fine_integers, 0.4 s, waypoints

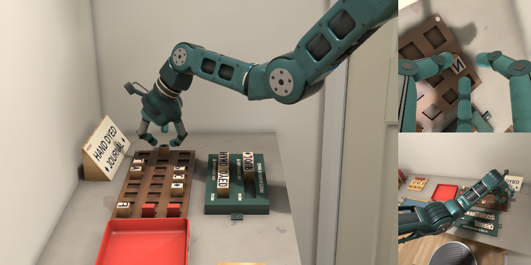R 351 -535 61, -14 -48 -87, -98 -8 20, 35, tips 0 -26 153, 22 13 153, -23 13 153. Camera 713 736 601, -31 -87 -37, -94 35 -3
35057,-53538,6114,19906,-17529,3068,3483,0,-2589,15282,2185,1262,15264,-2254,1301,15285

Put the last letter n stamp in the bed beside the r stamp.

35185,-53588,4916,19913,-17511,3130,3425,0,-2598,15281,2229,1256,15275,-2221,1340,15290
